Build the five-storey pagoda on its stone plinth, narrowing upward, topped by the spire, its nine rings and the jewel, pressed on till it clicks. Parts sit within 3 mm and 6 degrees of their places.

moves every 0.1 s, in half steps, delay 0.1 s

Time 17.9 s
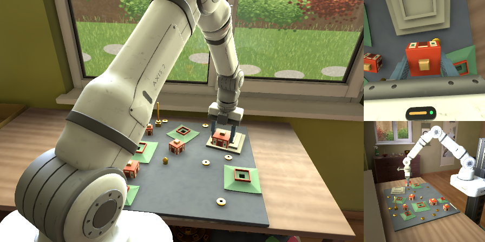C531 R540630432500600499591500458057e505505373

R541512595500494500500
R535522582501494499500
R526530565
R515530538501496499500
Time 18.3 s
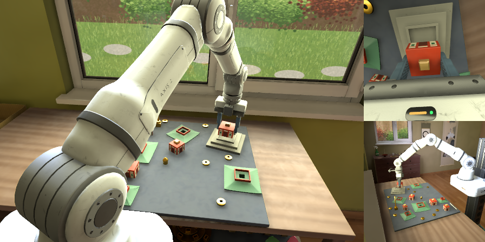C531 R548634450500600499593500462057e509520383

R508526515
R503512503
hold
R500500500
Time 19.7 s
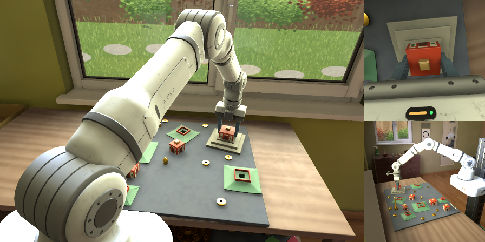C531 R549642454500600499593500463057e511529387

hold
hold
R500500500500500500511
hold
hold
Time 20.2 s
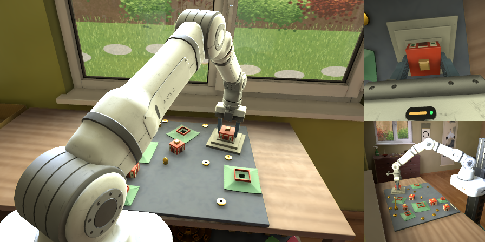C531 R549642454500600499593500463063e511529387

hold
R501496499
R501482499
R500464500
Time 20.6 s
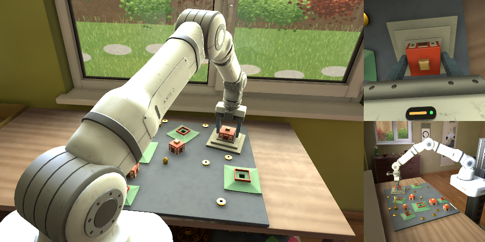C531 R549641453500600499593500463068e511529387

R494444500
R483436496501498501503
R453442489
R418458482500496500500
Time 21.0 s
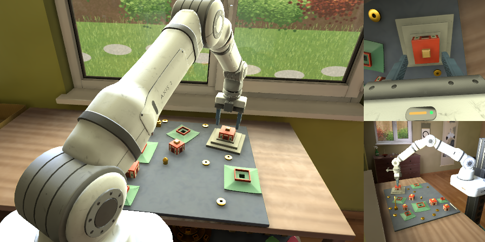C531 R545629453499600500593501464068e507519383

R395476481499494499500
R389488478500492500500
R388496476499492501500
R385500476499494501500
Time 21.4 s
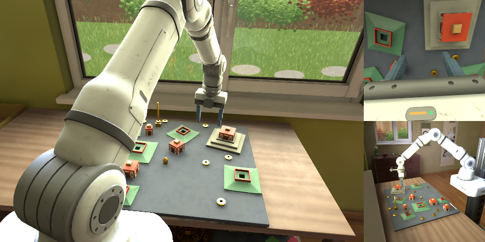C531 R522625448500600500595500469071e495507380

R384504477500494500500
R387508477500494500500
R388510476500494500500
R388514476499494501500
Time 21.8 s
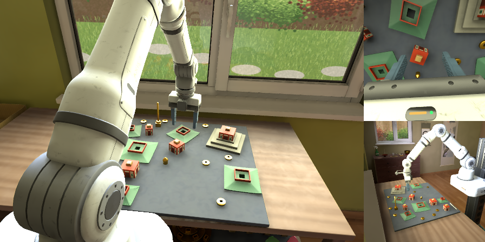C531 R498627443501600500596499473071e482501379

R388518476499492501500
R389520478501492501500
R391526479501494501500
R394532479500494500500
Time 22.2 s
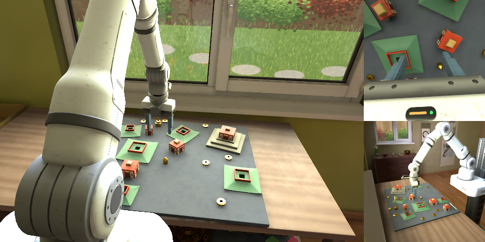C531 R475631438500600500598500478071e470499379

R408540480500494500500
R427542484
R458538492500498503500
R482530497
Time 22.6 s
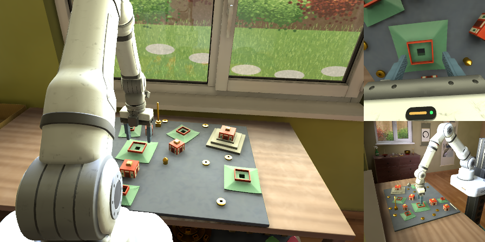C531 R460638435501600500598499481071e463501382

R497516500500498500500
hold
hold
hold
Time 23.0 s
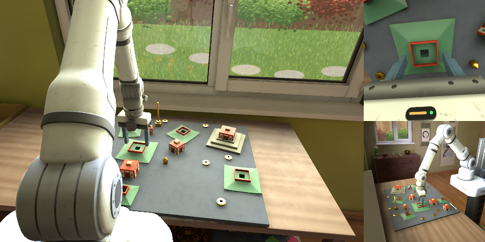C531 R459641435500600500598500482071e461504384

hold
R499510499
R499522499
R500526500
R501518501
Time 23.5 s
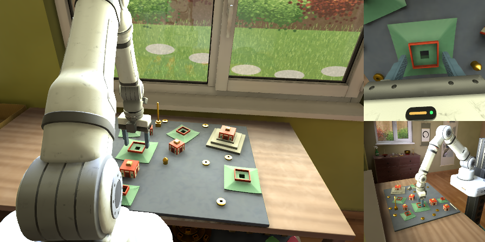C531 R459644434500600500598500482071e461505385

R501510499
hold
hold
R500498500500500500481
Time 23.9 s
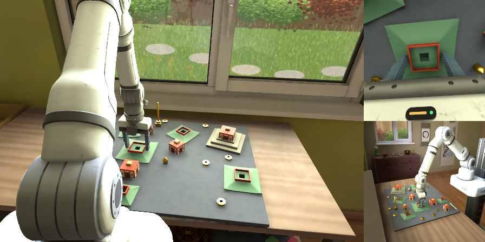C531 R459646434500600500598500482071e461507386

hold
hold
hold
hold
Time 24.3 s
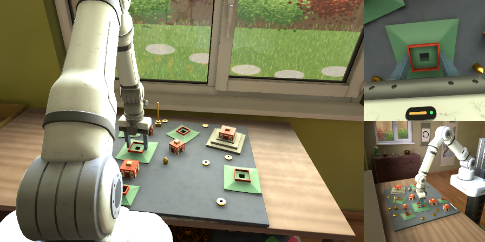C531 R459646435500600500598500482058e461507386

R500500500500500500492
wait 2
R500484500
R506468500
R527446506500504500500
R552434510
R576434516500506500500
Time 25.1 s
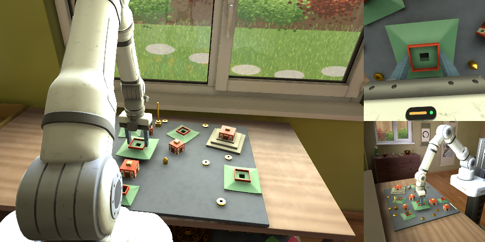C531 R463638435500600500598500480058e465501382

R590446517500506500500
R598456520500506500500
R601464520500506500500
R602470522501506499500
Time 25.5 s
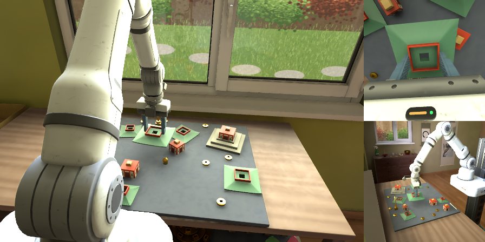C531 R482628439500600500597500476058e475498378

R604474521501506499500
R604478521500506500500
R605482522500506500500
R605486522499506499500
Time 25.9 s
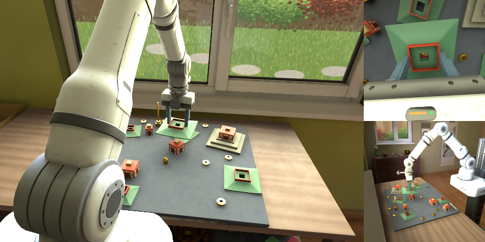C531 R503623444499600500596501472058e486501378

R606486521500506497500
R606490521501506499500
R605494522500506500500
R605502522500506500500
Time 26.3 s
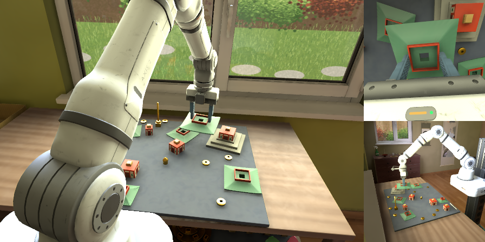C531 R526621449500600500595500468058e497507380

R602508522501506499500
R587518517501506499500
R567524513
R539526508
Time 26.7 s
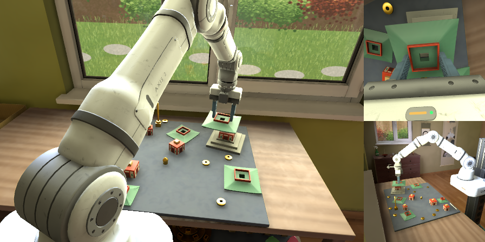C531 R545623453500600500593500464058e507518382

R517522504500502500500
R506512500
hold
R500498500
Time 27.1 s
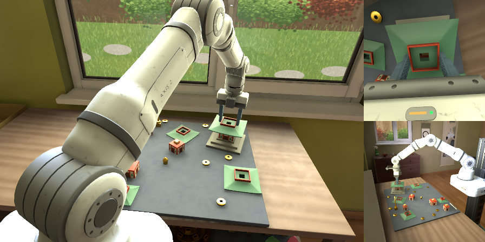C531 R549627454500600500593500463058e509521383

hold
hold
hold
R499502499
R499506499
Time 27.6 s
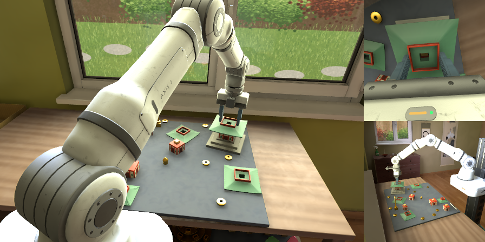C531 R549628454500600500593500463058e509521384

R499508499
R500508500
R500508500
R500510500
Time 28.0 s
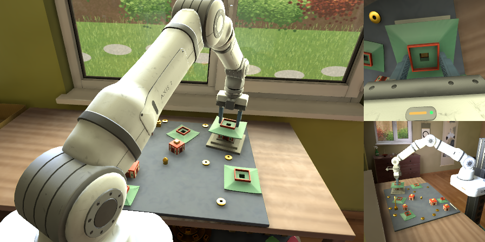C531 R549629454500600500593500463058e509522384

R500510500
R500508500
R500504500
hold
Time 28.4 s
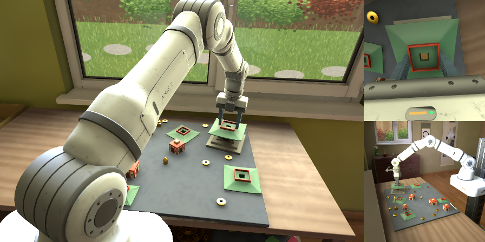C531 R549632454500600500593500463058e510523385

hold
R500500500500500500511
hold
hold
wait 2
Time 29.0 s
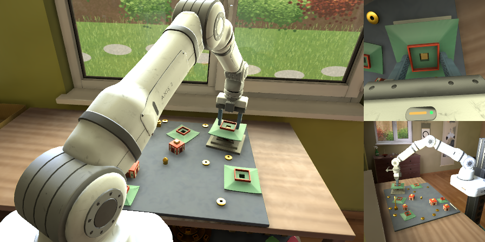C531 R549632454500600500593500463069e510523385

hold
R500492497
R499478499
R485464492500498500500
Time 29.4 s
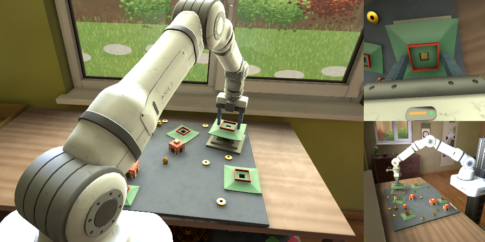C531 R549630454500600500593500463069e509522384

R462458481500496500500
R437462465500496500496
R419472457500494500500
R407482452500494500500
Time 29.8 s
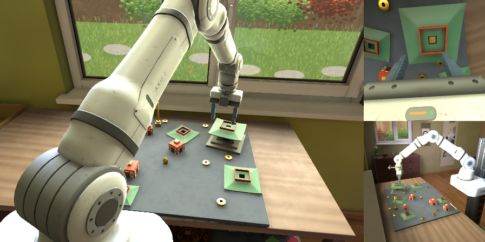C531 R540623449500600500594500465065e505513381

R404490449500494500500
R404494449500494500500
R405498450499494501500
R404500451499494501500
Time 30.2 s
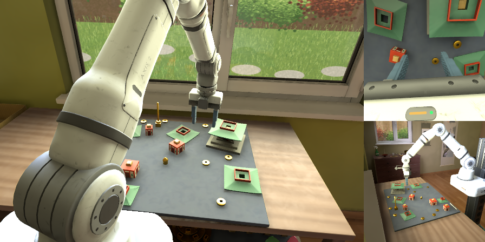C531 R517621437501600500595500470065e491498373

R404502449499494501500
R404504449499494501500
R405508450499494501500
R405510450500494500500
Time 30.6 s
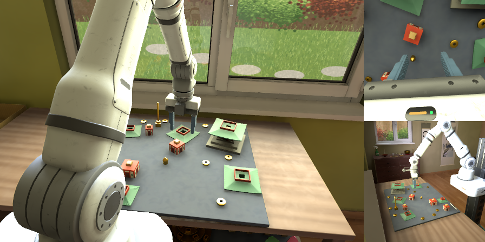C531 R500622428500600500597500474065e484492369

R405512450500494500500
R405514450499494501500
R405516450499494501500
R407520452499494501500
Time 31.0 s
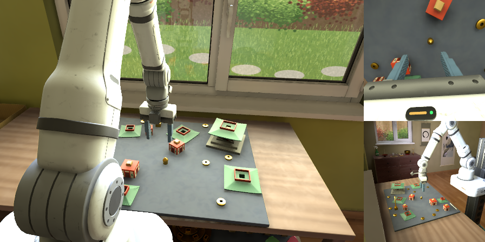C531 R477625416501600500598499479065e471487365

R407526452501492501500
R418532455
R433536463499496501500
R455536476499496501500
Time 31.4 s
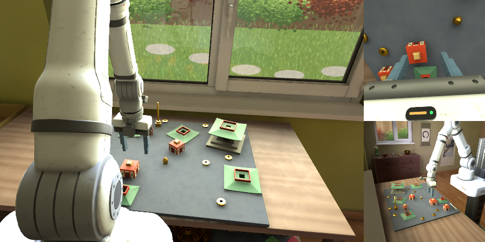C531 R460631406500600500598500483065e462488366

R478532490
R495520497
R500508500
hold
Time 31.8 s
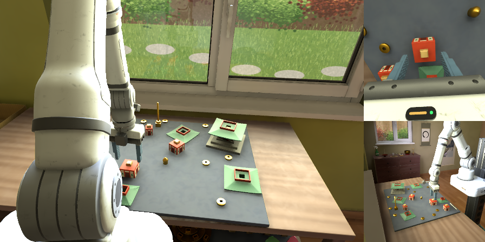C531 R457636405500600500599500484065e460490370

hold
R500512500
R500528500
R500544500
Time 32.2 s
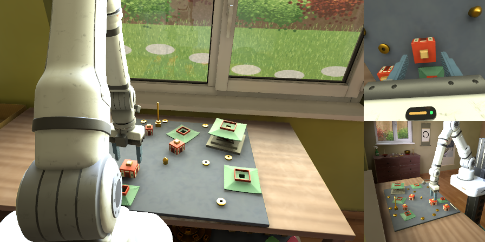C531 R457639405500600500599500484065e460492372

R500548500
R500538500
R500524500
R500512500
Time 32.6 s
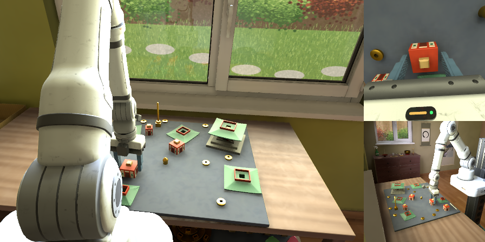C531 R457646405500600500599500484065e460497378

hold
hold
R500498500500500500481
hold
hold
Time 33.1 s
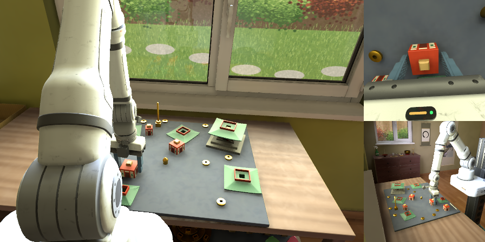C531 R457647405500600500599500484065e460498379

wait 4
R499500499500500500494
hold
hold
hold
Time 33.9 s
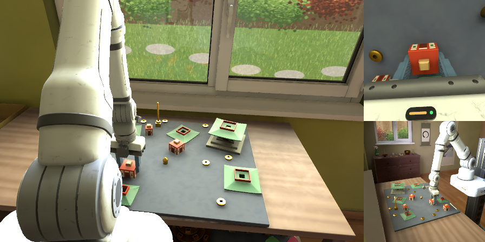C531 R457647405500600500599500484050e460498379

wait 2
R503486500
R508470503
R529452515500502500500
R552446529500504500500
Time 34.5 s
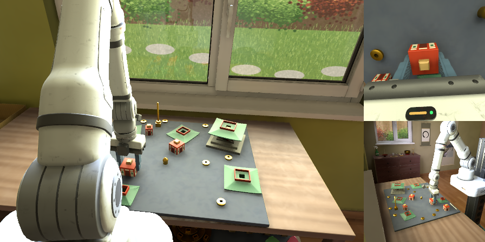C531 R458643405500600500599500484050e462494375

R574448539500506500500
R584454543500506500500
R589462547500506500500
R591466548501506499500
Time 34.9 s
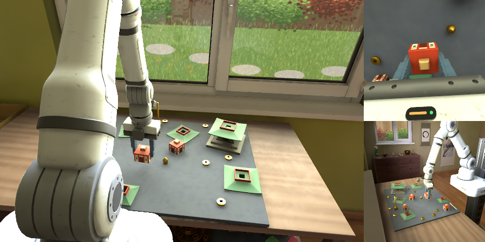C531 R474633414499600500598501480050e472491370

R592470547500506497500
R592470547499506499500
R593474548500506500500
R593476551501506499500
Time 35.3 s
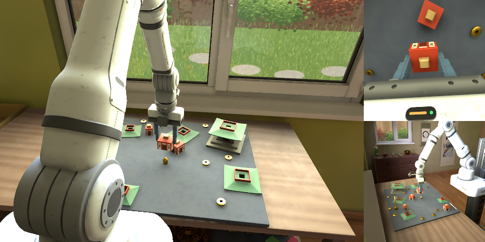C531 R493626424500600499597500476050e482492370

R592478550501506499500
R592480550500506500500
R593484548500506500500
R595484550500506500500
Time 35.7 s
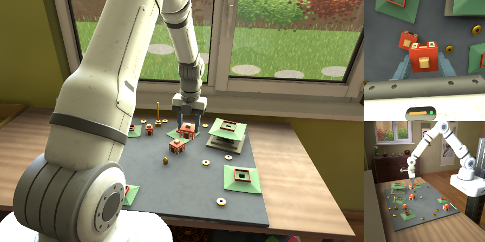C531 R510622433499600500596500472050e488496372

R595486550501506499500
R596490549501506499500
R595496547501506499500
R591502548500506500500
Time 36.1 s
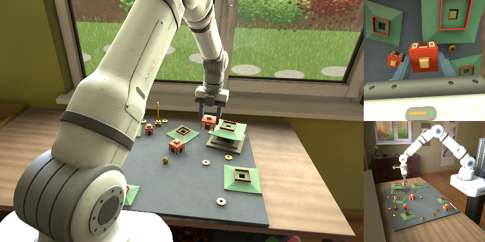C531 R533620445499600500594501467050e501507378

R580510542499506499500
R564518534500506497500
R537522521
R515522508
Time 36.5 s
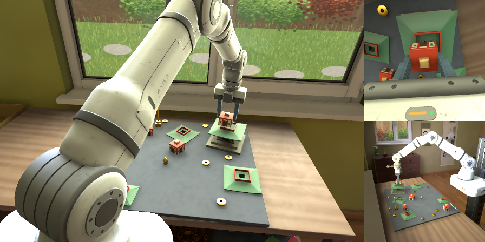C531 R548623453500600499593500463050e508519382

R504512502
R500504500
hold
hold
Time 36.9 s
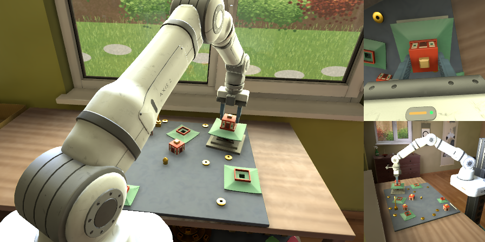C531 R549625454500600500593500463050e509520383

R500502500499500501500
R500506500
R500508500
R500508500
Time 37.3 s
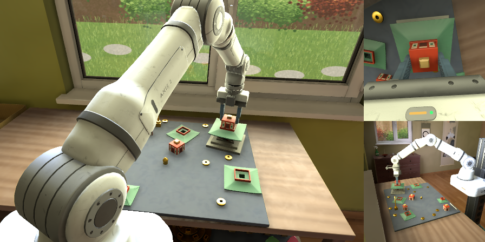C531 R549626454500600499593500463050e509521383

hold
hold
hold
R499500499500500500511
hold
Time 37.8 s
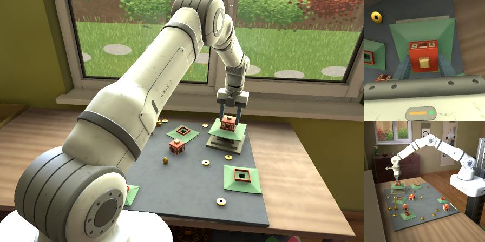C531 R549627454500600499593500463050e509521384

hold
hold
R501498499
R501486499
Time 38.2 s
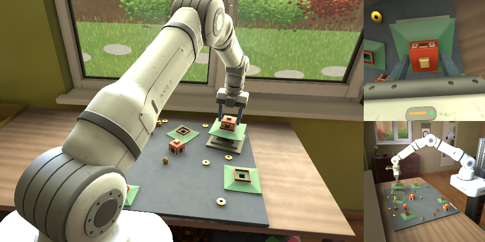C531 R549627454500600499593500463061e509521384

R501470499
R500450494500498500500
R500440484500496500503
R503456455500494500500
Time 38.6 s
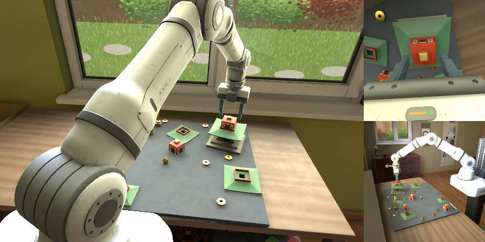C531 R549620453500600499593500464061e508518382

R505478424500492500500
R507502403500490500500
R509516399500490500500
R508530400500490500500
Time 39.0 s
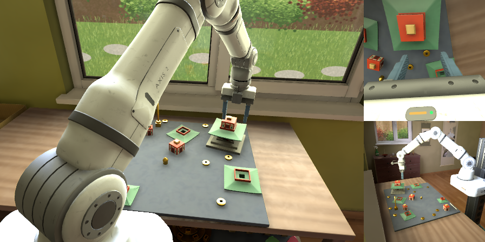C531 R550616437500600500595500470064e508507373

R506536401500490500500
R507542403500490500500
R507546406500490500500
R507554411499490501500
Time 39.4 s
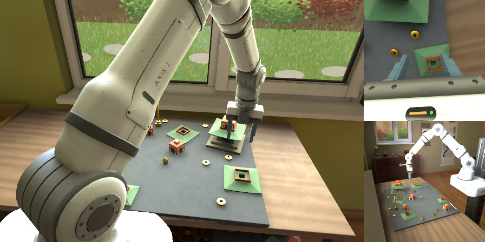C531 R552624416500600500597500477064e510500365

R505558418499490501500
R506558434499490499500
R504554454499492499500
R500544476500494500500
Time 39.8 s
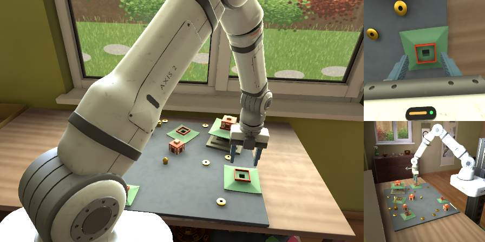C531 R554637400500600500599500485064e516502361

R501530492
R500514497
hold
hold
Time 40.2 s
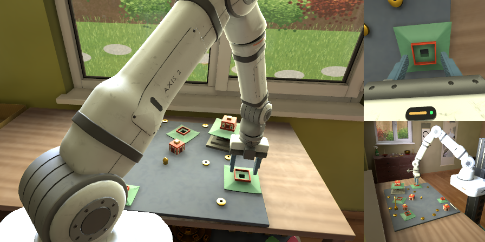C531 R554642399500600500599500486064e518504362

hold
R500510500
R500522500
R500524500
R500518500
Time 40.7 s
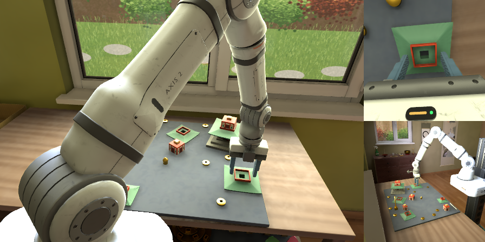C531 R554645399500600500599500486064e519505363

R500510500
hold
hold
R500498500500500500481
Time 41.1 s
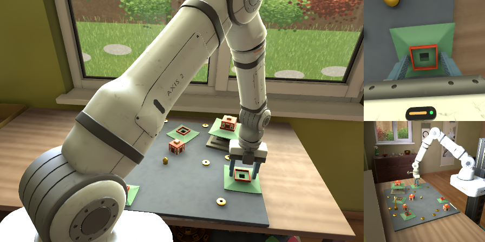C531 R554646399500600500599500486064e520507364

hold
hold
hold
hold
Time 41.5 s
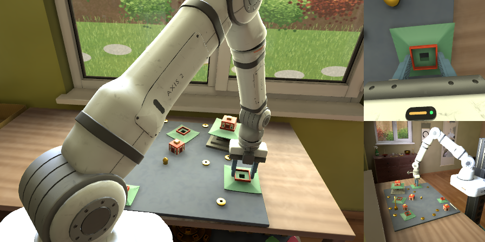C531 R554646399499600500599501486051e520507364

hold
R500484500500500500492
R501462504500502500500
R499432520500506500500
R496414538500508500500
